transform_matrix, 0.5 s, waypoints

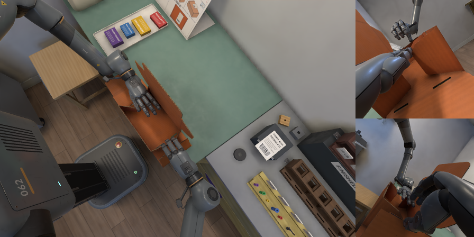R 405 -146 888, 1 68 -73, 2 73 68, 37, tips 16 18 124, 26 71 125, 6 71 125, -15 71 121. L 425 98 782, 0 -48 -88, -7 87 -48, 27, tips 52 -105 74, 33 -143 96, 6 -153 101, -22 -145 96. Base. Camera 377 -180 1595, 18 16 -97, 82 -56 6
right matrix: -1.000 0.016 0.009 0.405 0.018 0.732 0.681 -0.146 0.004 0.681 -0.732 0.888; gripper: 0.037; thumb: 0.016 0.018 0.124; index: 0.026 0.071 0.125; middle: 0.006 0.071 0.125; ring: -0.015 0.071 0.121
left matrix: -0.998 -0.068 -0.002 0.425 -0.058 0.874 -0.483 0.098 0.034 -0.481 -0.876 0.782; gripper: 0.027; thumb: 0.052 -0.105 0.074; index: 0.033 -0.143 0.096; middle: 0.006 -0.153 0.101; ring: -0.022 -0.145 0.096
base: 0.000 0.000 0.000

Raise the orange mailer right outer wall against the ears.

right matrix: -0.999 0.036 0.004 0.392 0.035 0.922 0.385 -0.141 0.010 0.385 -0.923 0.894; gripper: 0.007; thumb: 0.018 0.034 0.121; index: 0.025 0.062 0.123; middle: 0.006 0.065 0.124; ring: -0.015 0.068 0.121
left matrix: -0.996 -0.082 -0.030 0.422 -0.058 0.877 -0.477 0.101 0.065 -0.474 -0.878 0.770; gripper: 0.028; thumb: 0.057 -0.103 0.073; ring: -0.022 -0.144 0.097
